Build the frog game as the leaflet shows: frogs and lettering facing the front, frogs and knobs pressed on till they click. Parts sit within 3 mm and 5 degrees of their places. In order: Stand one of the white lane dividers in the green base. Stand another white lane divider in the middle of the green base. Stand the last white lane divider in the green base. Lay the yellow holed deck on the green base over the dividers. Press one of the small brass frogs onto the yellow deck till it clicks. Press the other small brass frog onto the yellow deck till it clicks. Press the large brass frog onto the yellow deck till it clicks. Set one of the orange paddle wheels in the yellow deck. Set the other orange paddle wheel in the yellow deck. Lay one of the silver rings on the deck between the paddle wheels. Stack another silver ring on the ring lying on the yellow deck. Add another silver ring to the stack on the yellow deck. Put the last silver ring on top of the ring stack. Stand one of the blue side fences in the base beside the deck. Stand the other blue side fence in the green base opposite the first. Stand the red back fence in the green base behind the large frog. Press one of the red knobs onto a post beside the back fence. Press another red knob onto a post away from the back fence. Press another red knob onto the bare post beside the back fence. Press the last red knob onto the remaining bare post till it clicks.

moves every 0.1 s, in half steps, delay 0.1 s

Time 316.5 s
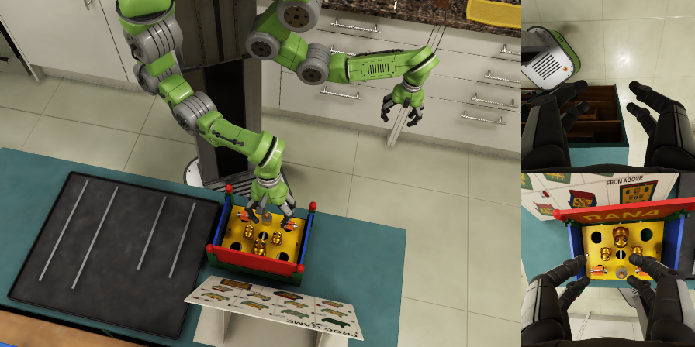C560 R498790380507597477406513531060t518462646i518538646m482537646r482463646e449761448 L611808482500600500596500471059t519537647i518462647m482463647r482538647e538765499

R388480427491532493500
R386482427491532493500
R388482427489530493500
R388480429489530493500
R388480429491532493500
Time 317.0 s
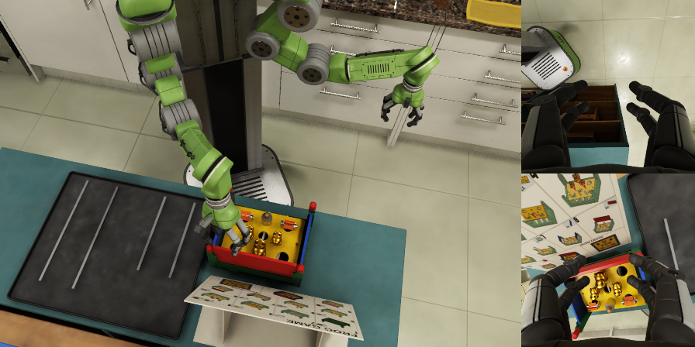C560 R469785360506594468419524554060t518462646i518538646m482537646r482463646e440762443 L611808482500600500596500471059t519537647i518462647m482463647r482538647e538765499

R390480429491532493500
R396482432491528493500
R405484439491526495500
R420486450492522497500
R440488462494518497500
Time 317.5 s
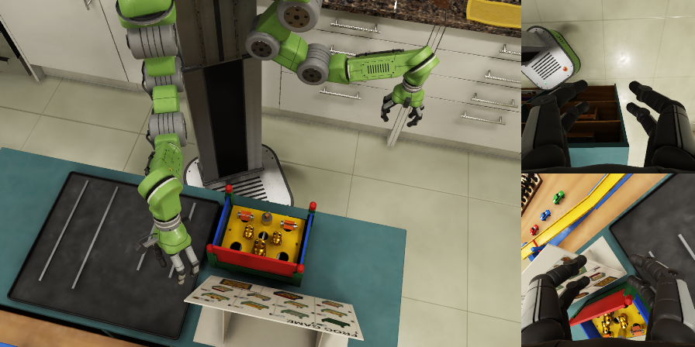C560 R441780342503592460438533571060t518462646i518538646m482537646r482463646e433761433 L611808482500600500596500471059t519537647i518462647m482463647r482538647e538765499

R468492479
R487496495
R498498502498500500500
hold
hold
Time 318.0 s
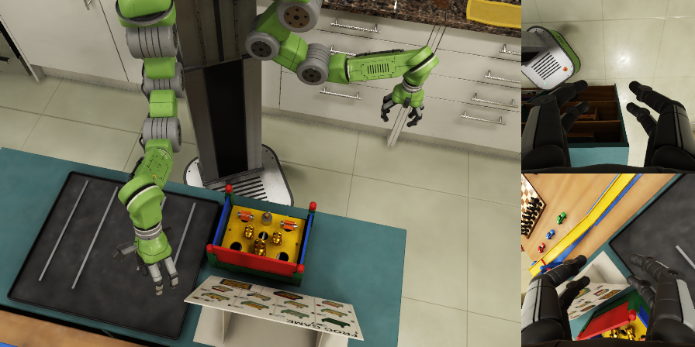C560 R435778338502591458443535574060t518462646i518538646m482537646r482463646e431760431 L611808482500600500596500471059t519537647i518462647m482463647r482538647e538765499

hold
R500500502
R500502502
R502502502
hold
hold
